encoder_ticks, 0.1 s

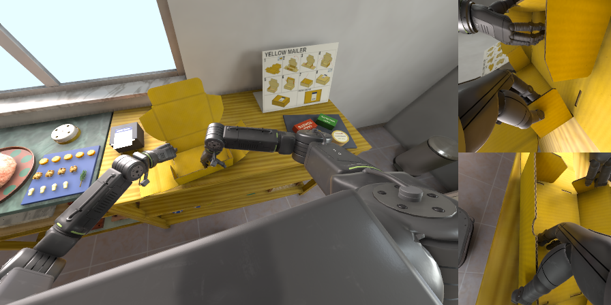R joints 49 28 -75 99 52 -77 8, 421 -49 34, -21 -35 -91, 48 78 -41, 81, tips 12 -7 103, 18 89 104, 5 88 105, -11 90 102, -24 88 86. L joints 24 43 -48 103 50 -33 -65, 527 122 69, 72 0 -69, -1 100 -1, 0, tips 11 -32 104, 21 -43 106, 5 -42 104, -9 -36 47, -18 -35 42. Torso joints 795. Base. Head -17 58. Camera 111 -20 632, 51 -15 -85, -29 -96 0
2604,2362,1193,3174,2636,1172,2144,81,12,-7,103,18,89,104,5,88,105,-11,90,102,-24,88,86,2324,2534,1506,3225,2622,1678,1312,0,11,-32,104,21,-43,106,5,-42,104,-9,-36,47,-18,-35,42,795,0,0,2048,1855,2708

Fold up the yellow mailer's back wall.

2604,2348,1184,3138,2644,1164,2134,81,10,-5,103,18,89,105,-1,110,99,-11,90,102,-24,88,86,2228,2522,1530,3223,2485,1810,1295,0,15,-50,97,18,-34,102,5,-35,100,-9,-35,47,-18,-35,42,794,0,0,2048,1854,2707
